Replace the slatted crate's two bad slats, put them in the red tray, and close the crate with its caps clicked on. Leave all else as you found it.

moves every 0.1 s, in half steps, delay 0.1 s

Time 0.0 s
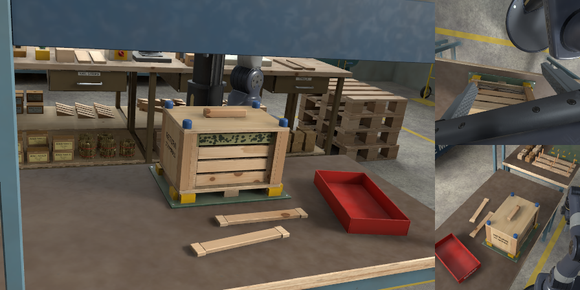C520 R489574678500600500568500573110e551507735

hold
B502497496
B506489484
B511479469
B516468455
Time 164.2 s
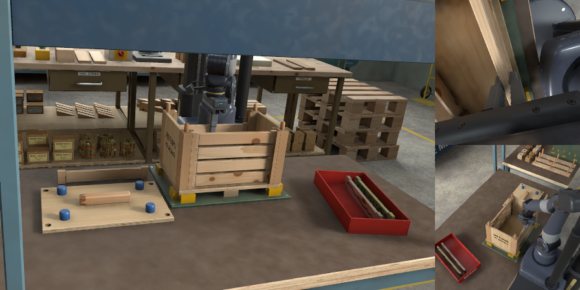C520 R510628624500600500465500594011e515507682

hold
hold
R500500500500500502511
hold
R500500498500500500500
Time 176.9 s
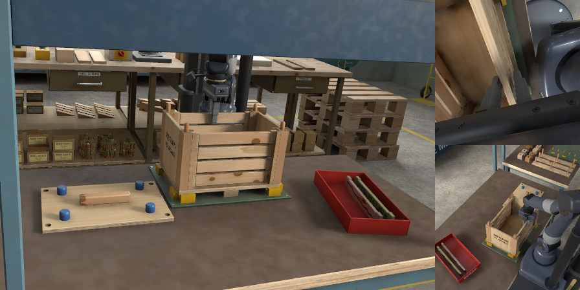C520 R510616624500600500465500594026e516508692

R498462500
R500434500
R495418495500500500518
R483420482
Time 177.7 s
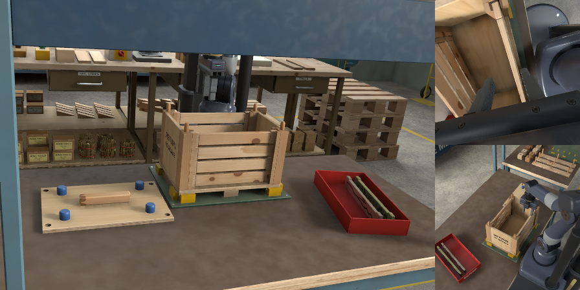C520 R502595614501600500465500594046e518508690

R427500419
R427502421
R429504421
R429508419
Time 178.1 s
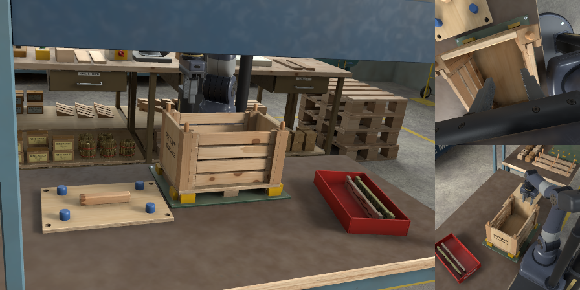C520 R486595597501600500465500594046e511507669

R429516421
R431528423
R436540428
R439554434
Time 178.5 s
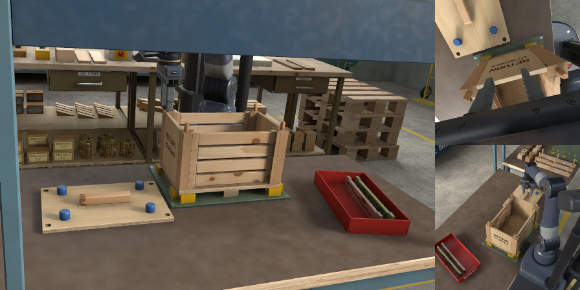C520 R471599580501600500465500594046e502512650

R443564437
R448568440
R448570442
R448572440
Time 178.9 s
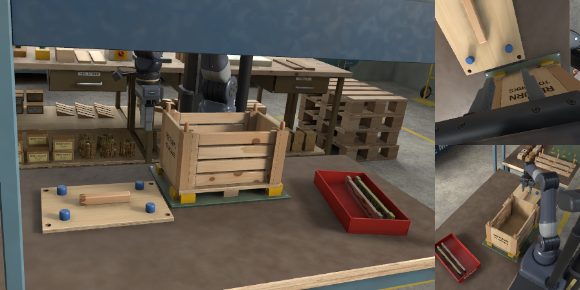C520 R459613566501600500465500594046e492522633

R448572440
R448570442
R448570442
R452566446
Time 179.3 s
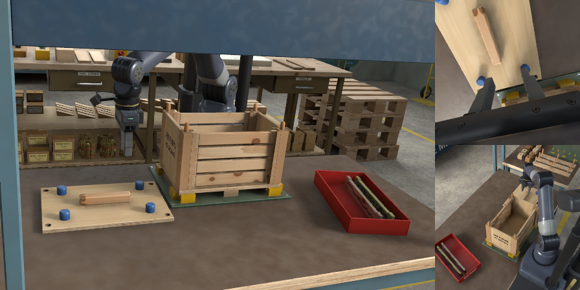C520 R447629553501600500465500594046e482537619

R459556453
R469540466
R481522480
R493508493
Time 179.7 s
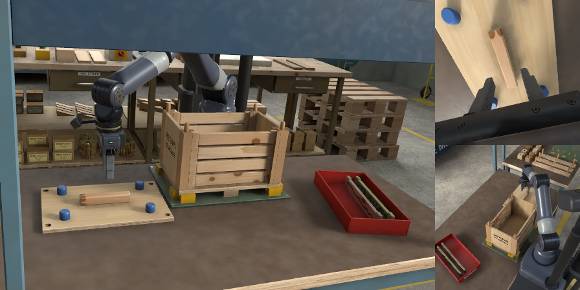C520 R439640544501600500465500594046e477549612

hold
hold
hold
hold
R503498504
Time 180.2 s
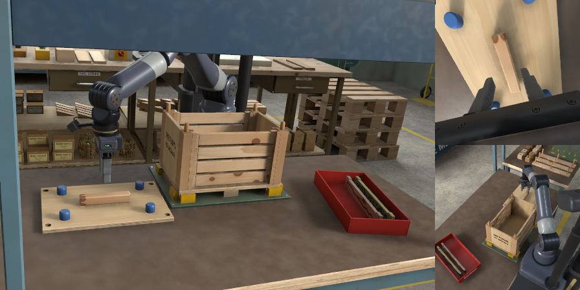C520 R439641543500600500465500594046e476549611

hold
hold
hold
R502506502
R502520502
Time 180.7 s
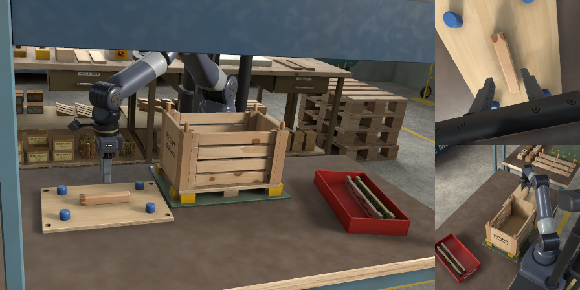C520 R439642543500600500465500594046e477549612

R500538502
R500550502
R500554502
R502554502
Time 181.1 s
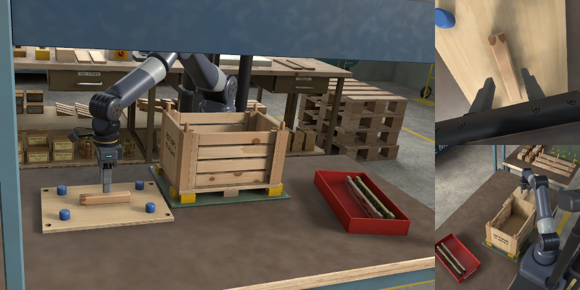C520 R439652543500600500465500594046e475553609

R500540502
R500526502
R500512502
hold
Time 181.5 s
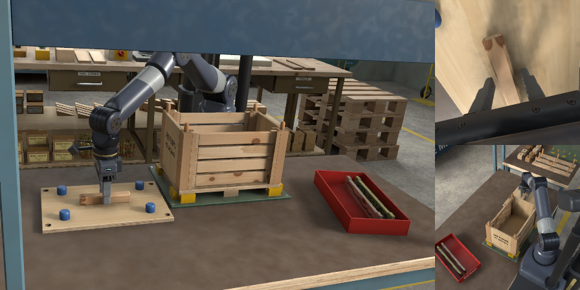C520 R439658543500600500465500594046e474557608

hold
R500498502500500500468
hold
hold
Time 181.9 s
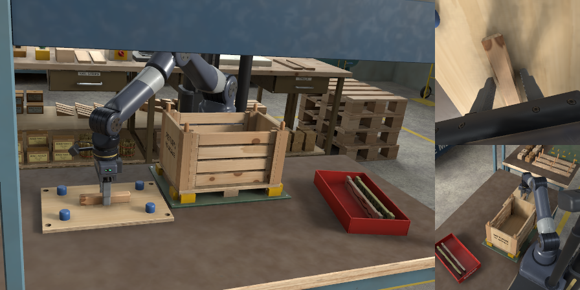C520 R439658543500600500465500594035e474557608

hold
hold
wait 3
R502484502
R502466502
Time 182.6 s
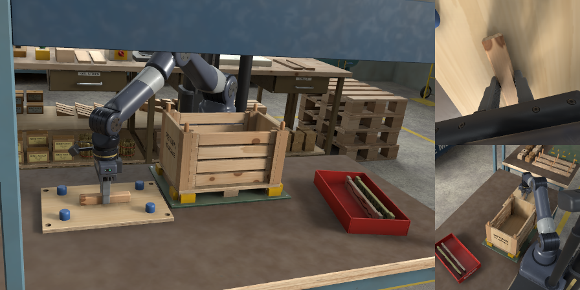C520 R439658544501600500465500594026e474556608

R502438500
R502412502
R504396503
R507390507
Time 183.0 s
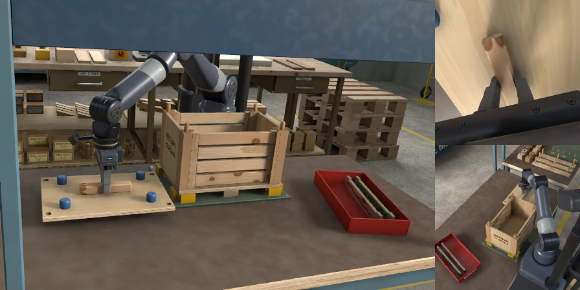C520 R440645544501600500465500594026e477548612

R509388507
R509388507
R507386507
R507388509
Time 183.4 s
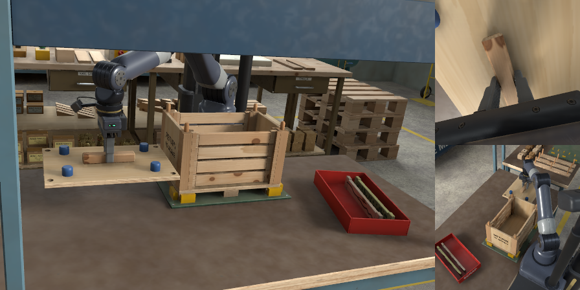C520 R441621545501600500465500594026e480539617

R511388509
R515392510
R522406517
R531426524
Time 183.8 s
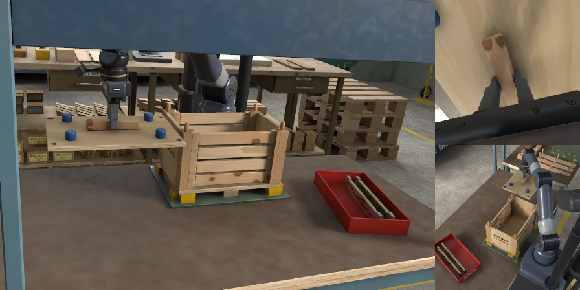C520 R444599546500600500465500594026e484533622

R549456536
R567482546
R580494558
R587496561
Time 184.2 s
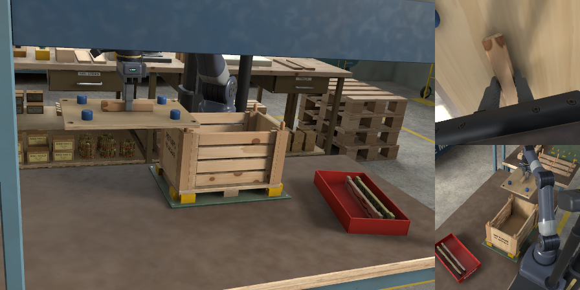C520 R455592555500600500465500594026e493522633

R589494563
R589494565
R589494565
R589496565
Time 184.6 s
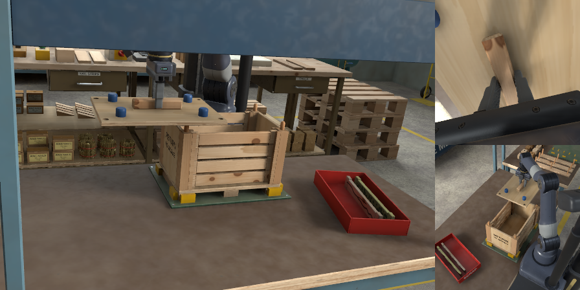C520 R474592568500600500465500594026e504513648

R589496563
R589494563
R589494563
R587494561
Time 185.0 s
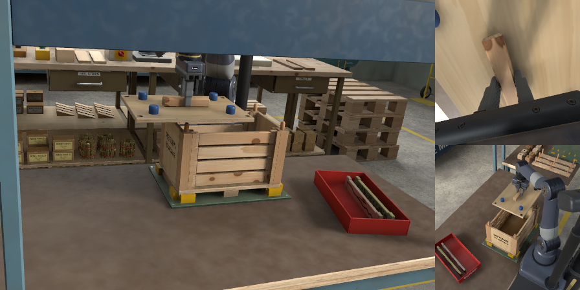C520 R494592582500600500465500594026e512508664

R589496563
R587496559
R578500552
R560504542
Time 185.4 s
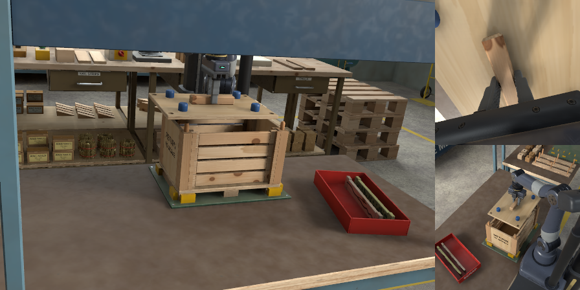C520 R512592595500600500465500594026e515507677

R538512527
R520516513
R508510503
hold
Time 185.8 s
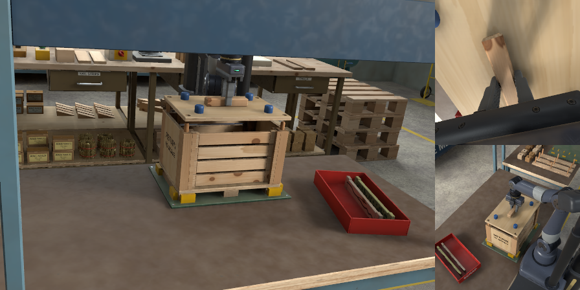C520 R520595601500600500465500594026e515507680

hold
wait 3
R498496500
R496496499
hold
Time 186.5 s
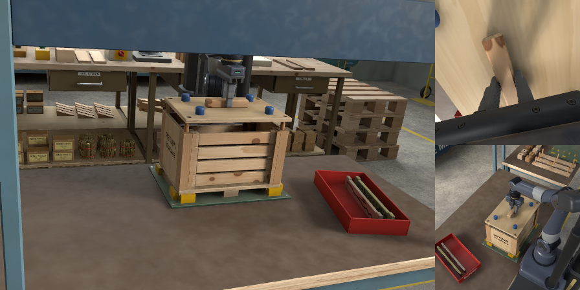C520 R520595601501600500465500594026e515507680

hold
hold
R500498500
R500502500
R500506500
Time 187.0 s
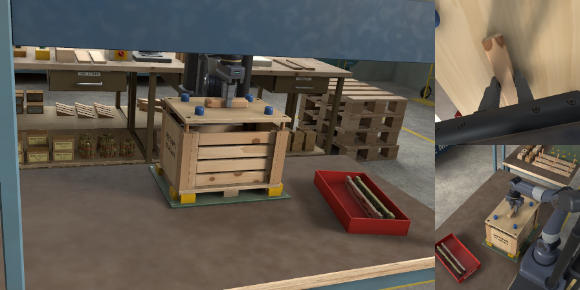C520 R520596600500600500465500594026e515507679

R500506500
R500506502
R498506502
R500508502
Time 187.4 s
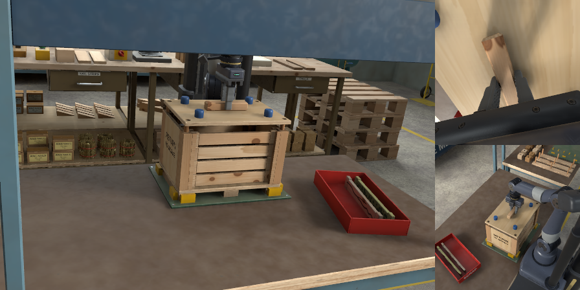C520 R519598600501600500465500594026e515507679

R500510502
R500492500
hold
hold
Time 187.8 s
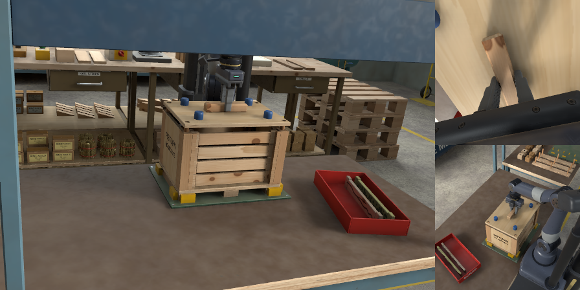C520 R519598600500600500465500594026e515507679

hold
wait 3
R498498502
R498500502
R498502500
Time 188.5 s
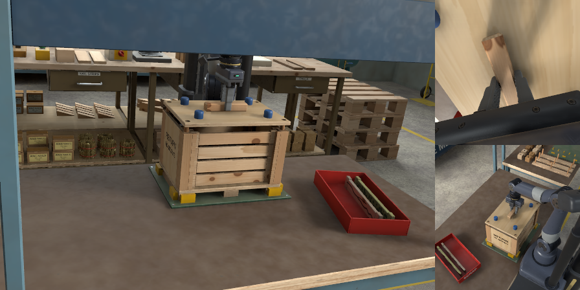C520 R519598601501600500465500594026e515507679

R498506500
R498508500
R500506500
R500506500
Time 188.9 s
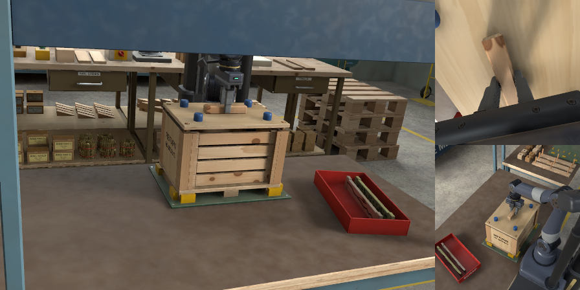C520 R519601600501600500465500594026e515507677

R500506500
R498506500
R498506502
R500506502
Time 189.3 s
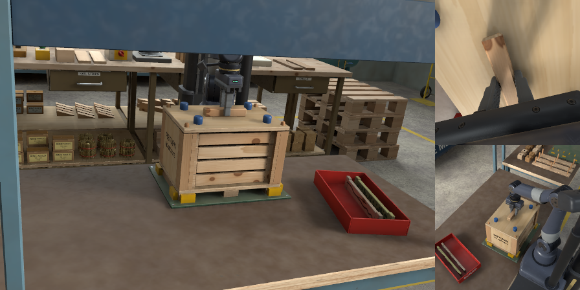C520 R519603600501600500465500594026e515507676

R500506500
hold
R500496500
hold
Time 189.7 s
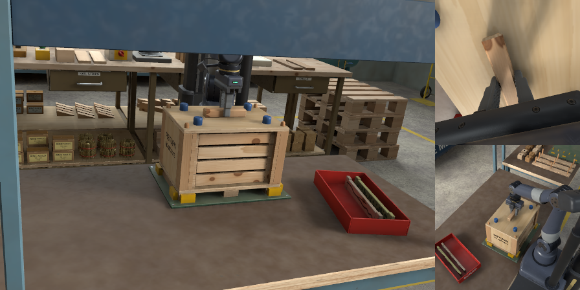C520 R519603601500600500465500594026e515507676

hold
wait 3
R500500500500500500511
hold
hold
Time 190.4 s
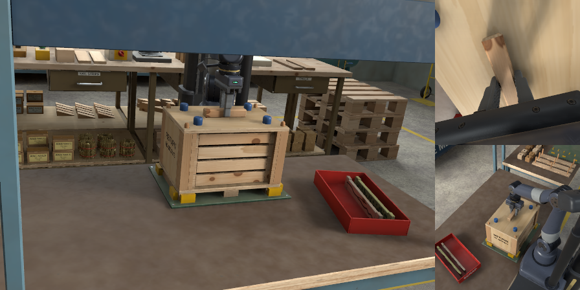C520 R519603600500600500465500594032e515507676

hold
R498498500500500500509
R498484500
R492470501
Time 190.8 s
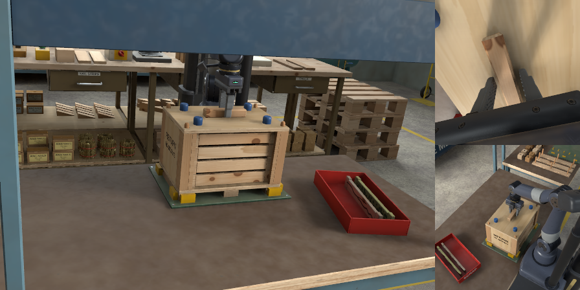C520 R519603600500600500465500594046e515507677

R471458508
R445454513
R420466519
R402482521
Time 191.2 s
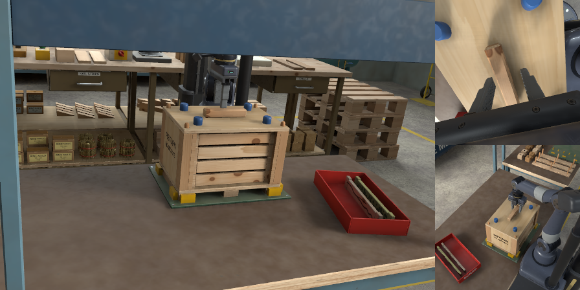C520 R511594602501600500465501594046e515507683

R398490520
R404492519
R427494516
R455496510
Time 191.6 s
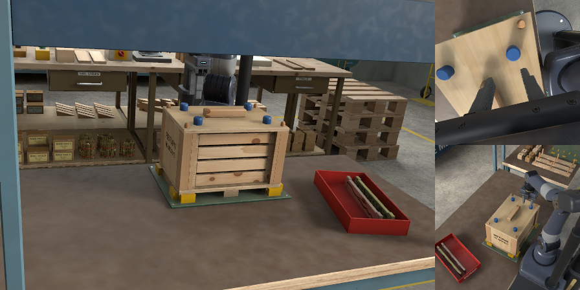C520 R490592606501600500465501594046e517507682

R478500505
R492500501
hold
hold
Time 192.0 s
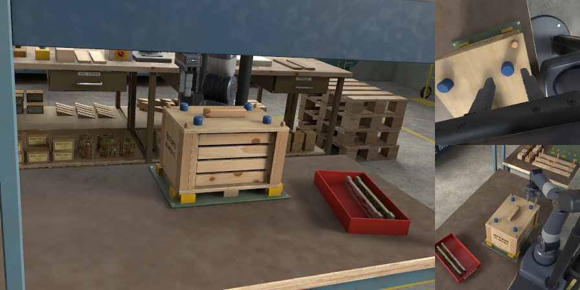C520 R486591607500600500465500594046e517507682

R500512500
R500526500
R500540500
R500548500
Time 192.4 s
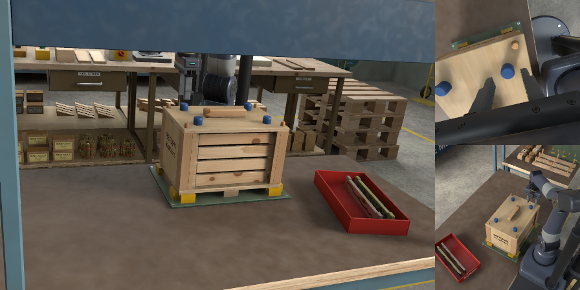C520 R486596607500600500465500594046e516507680

R500544500
R500532500
R500516500
hold
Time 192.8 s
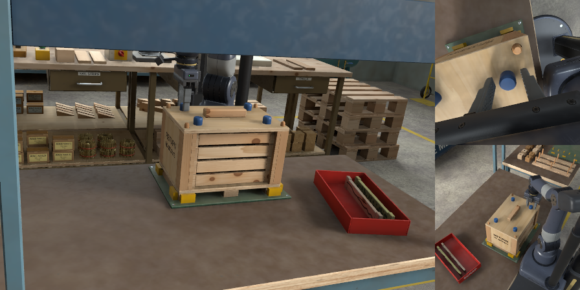C520 R486604607500600500465500594046e515507677

hold
R500500500500500500468
hold
hold
hold
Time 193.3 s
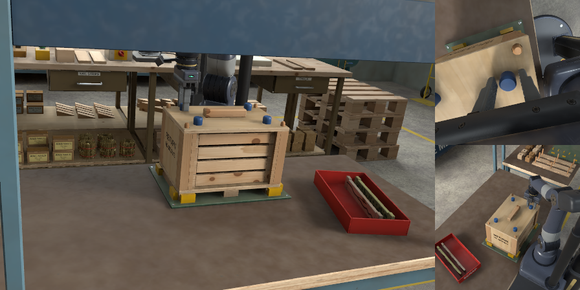C520 R486604607500600500465500594030e515507677

hold
hold
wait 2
R500484500
R496470501
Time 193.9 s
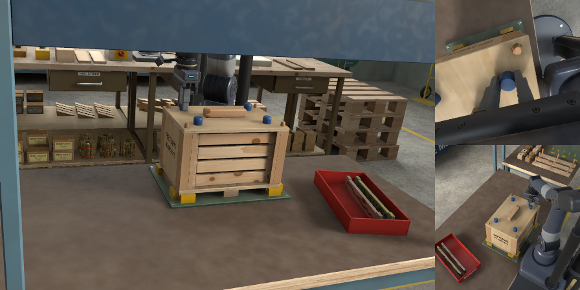C520 R486602607500600500465500594026e515507678

R480464505
R463468509
R449484511
R443498512
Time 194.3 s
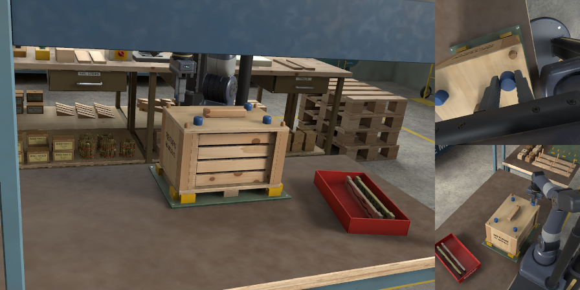C520 R479596609501600500465500594026e515507679

R459512508
R482522502
R496524501
R500520500
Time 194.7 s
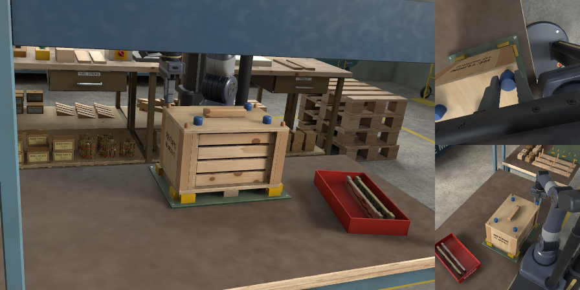C520 R473600610500600500465500594026e513507676

R500512500
hold
hold
hold
R500508500
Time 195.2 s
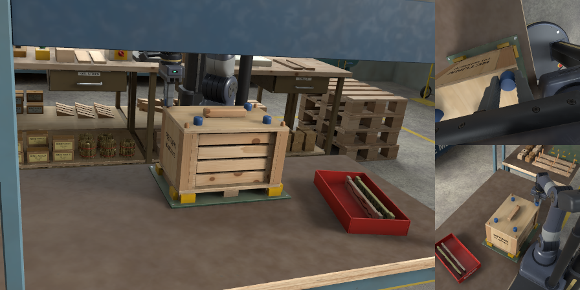C520 R473602610500600500465500594026e513507675

R500518500
R500522500
R500520500
R500520500
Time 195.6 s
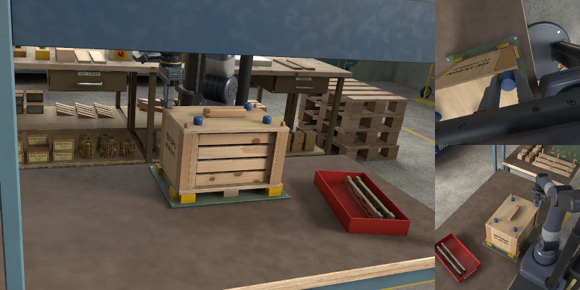C520 R473604610500600500465500594026e512507674

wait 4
R500516500
R500510500
R500504500
R500500500
R500498500
hold
hold
R500498500500500500511
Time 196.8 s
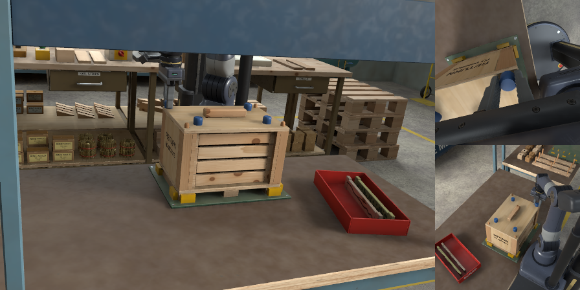C520 R473604610500600500465500594026e513507674

hold
hold
hold
R500492500500500500509
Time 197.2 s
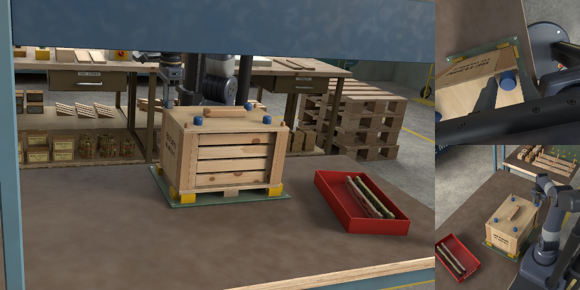C520 R473603610500600500465500594037e513507674

R500478500
R509464489
R522454469
R537460445
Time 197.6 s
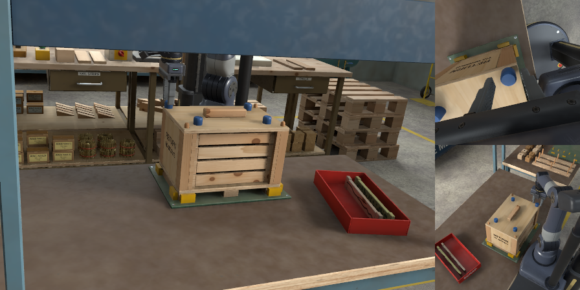C520 R475598608500600500465500594046e514507676

R550476425
R559488413
R563494411
R561494413
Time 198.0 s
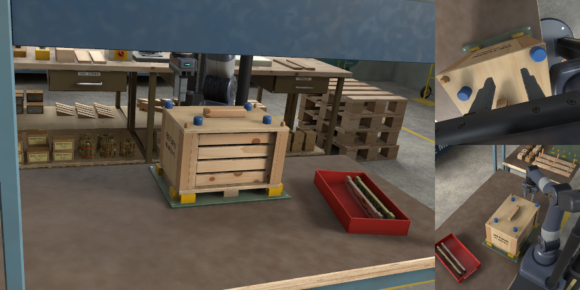C520 R486592591500600500465500594046e511508666

R556494418
R545494431
R532496451
R517498474
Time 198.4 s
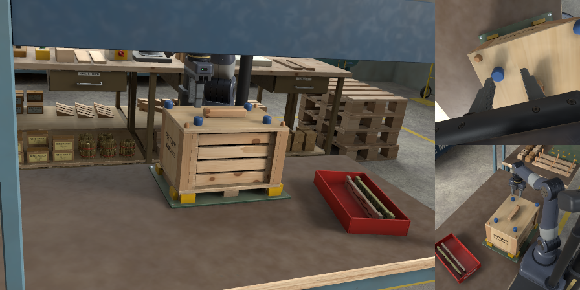C520 R497591575500600500465500594046e511510655

R507500491
hold
hold
hold
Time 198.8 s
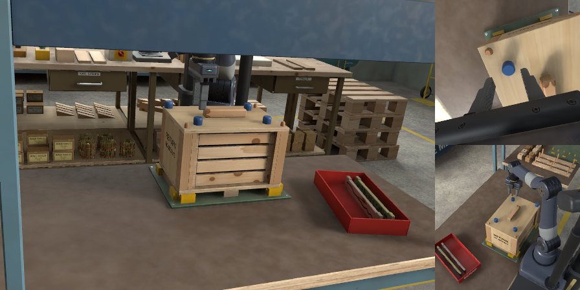C520 R499591573500600500465500594046e511510654

hold
R498510502
R498524502
R500540502
R500548502
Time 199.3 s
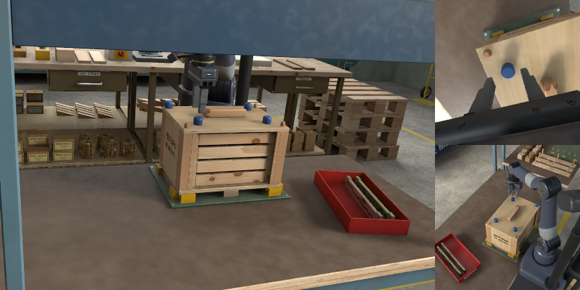C520 R499596573500600500465500594046e511511653

R500544502
R498530502
R498514502
hold
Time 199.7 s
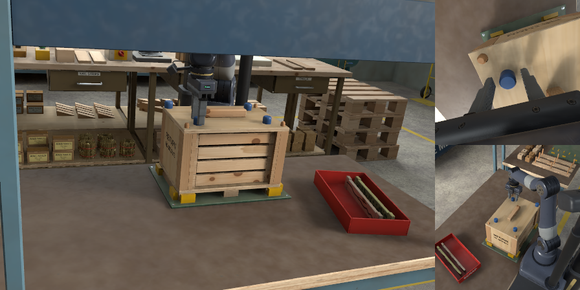C520 R499603574500600500465500594046e510511651

R500500500
R500500500500500500468
hold
hold
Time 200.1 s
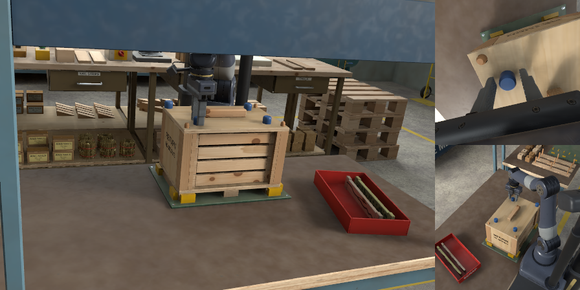C520 R499603573500600500465500594033e510511650

hold
hold
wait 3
R500484500
R498470498
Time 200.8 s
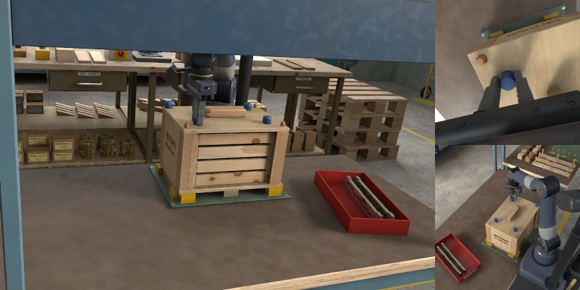C520 R499603574500600500465500594026e510511651

R488464485
R476468471
R466482458
R464498456
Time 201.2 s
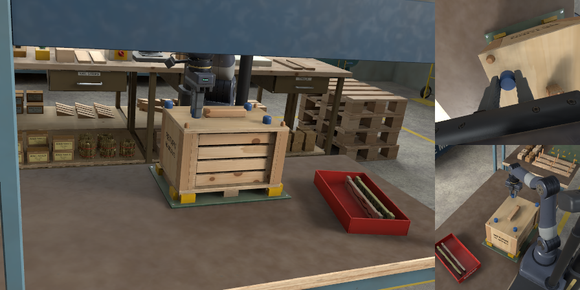C520 R496596569500600500465500594026e509513647

R476512471
R490520487
R497522496
R500520500
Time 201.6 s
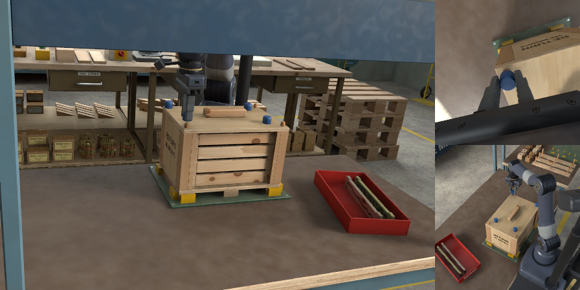C520 R491599563500600500465500594026e507515642

R500512502
R500504502
hold
hold
